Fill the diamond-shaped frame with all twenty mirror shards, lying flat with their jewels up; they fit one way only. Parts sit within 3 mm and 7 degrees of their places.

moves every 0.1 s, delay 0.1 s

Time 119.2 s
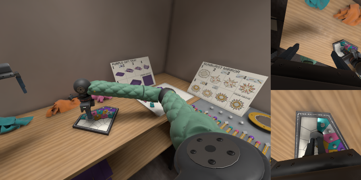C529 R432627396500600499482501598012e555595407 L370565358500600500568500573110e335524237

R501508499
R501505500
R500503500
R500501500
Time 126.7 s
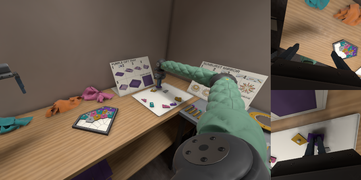C529 R560627501500600500580500560012e618564388 L369565358500600500568500573110e334524236

R458488465500489500500
R454490462499489500500
R449491458499489500500
R447492457500488501500
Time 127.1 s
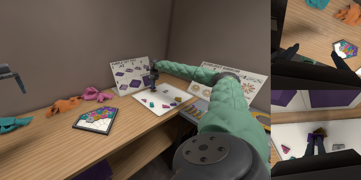C529 R541623486501600500570500572012e620562386 L369565358500600500568500573110e334524236

R447493457500488501500
R446494455499489500500
R446495456499489500500
R446496456500489501500
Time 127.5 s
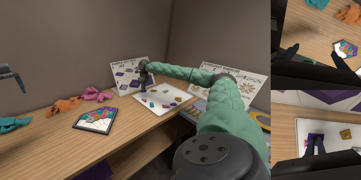C529 R519621469501600500557500582012e618564388 L369565358500600500568500573110e334524236

R446496455500488501500e475517514
R447495456499489500500e470519516
R447495457499489500500e466520517
R447497457500489500500
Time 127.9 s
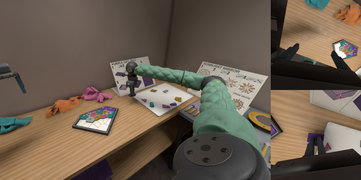C529 R495619451500600500542500591012e610570393 L369565358500600500568500573110e334524237

R446498456500488500500
R447498456500488500500
R447498456500489501500
R447498456500489501500
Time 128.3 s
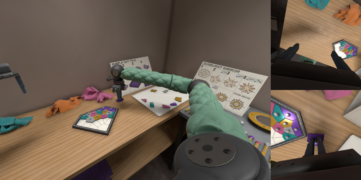C529 R473619433500600500525500597012e596578399 L370565358500600500568500573110e335524237

R447499456500489500500
R446500456500488500500
R448500457500488500500
R448500457499489500500
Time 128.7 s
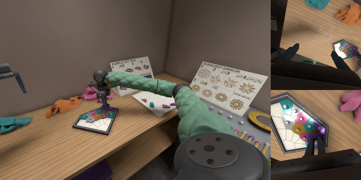C529 R450620415500600500509500600012e576587405 L370565358500600500568500573110e335524237

R450501458500489500500
R452502460500489501500e447505505
R460502466500489501500e456494505
R467502472500490501500e461498502
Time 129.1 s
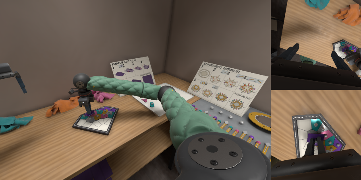C529 R429621398500600500492500600012e554592407 L370565358500600500568500573110e335524237

R476504480500492501500e470506499
R484506486500494500500e477508498
R492506493e487505499
R497505496500499500500
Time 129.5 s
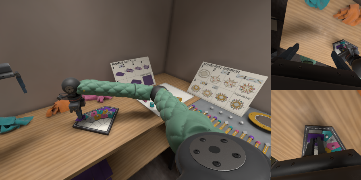C529 R419624391500600500481500598012e543592408 L370565358500600500568500573110e335524237

R500503498
R501501498
hold
hold
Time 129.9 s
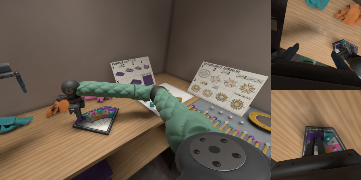C529 R419625391500600500481500598012e542592408 L370565358500600500568500573110e335524237

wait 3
R500499499
hold
hold
R500498499
hold
R500499499
R501503499
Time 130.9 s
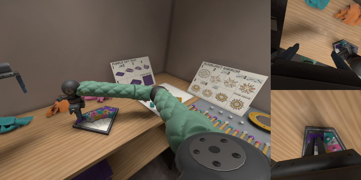C529 R419626391500600500481500598012e542592408 L370565358500600500568500573110e335524237

R501508499
R501509499
R500508499
R500505499
